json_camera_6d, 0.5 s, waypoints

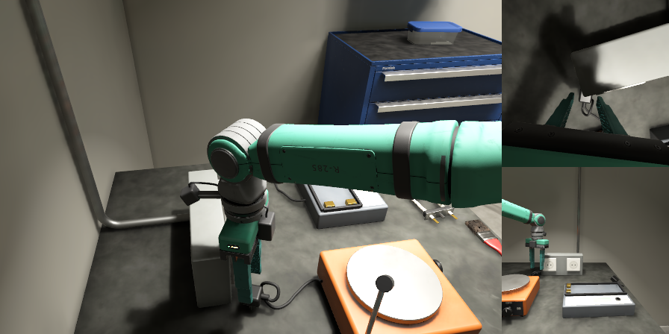R -1 207 642, 5 84 54, 25 -53 81, 55. Camera 603, 0 -83 -56
{"arm": {"position": [-0.001, 0.207, 0.642], "rotation": [-0.966, -0.100, 0.238, 0.254, -0.534, 0.806], "gripper": 0.055}}

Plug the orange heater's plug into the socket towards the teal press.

{"arm": {"position": [-0.001, 0.227, 0.655], "rotation": [-0.966, -0.101, 0.238, 0.254, -0.534, 0.806], "gripper": 0.055}}
